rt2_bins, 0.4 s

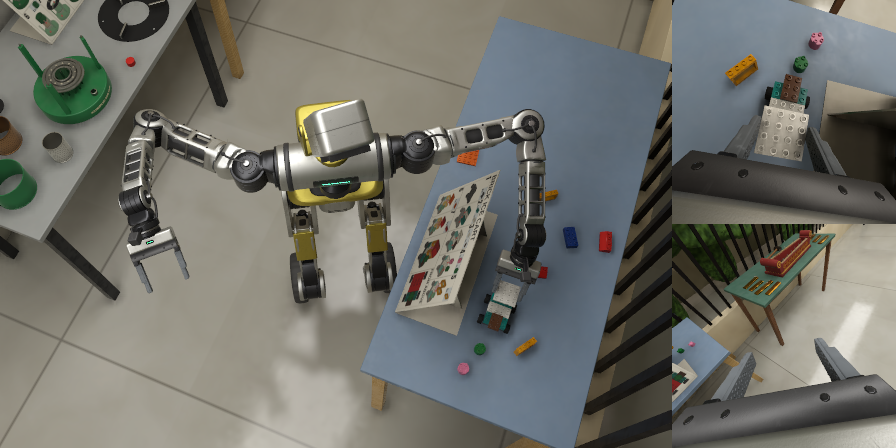R 334 -436 412, 79 22 -57, 26 -97 0, 82. L 367 450 106, 44 -24 -87, -47 -88 0, 63. Base. Camera 928 -21 1914, -42 1 -91, 11 99 -4

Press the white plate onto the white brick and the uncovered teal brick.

0 128 128 128 128 128 128 64 128 127 120 128 129 125 133 128 128 128
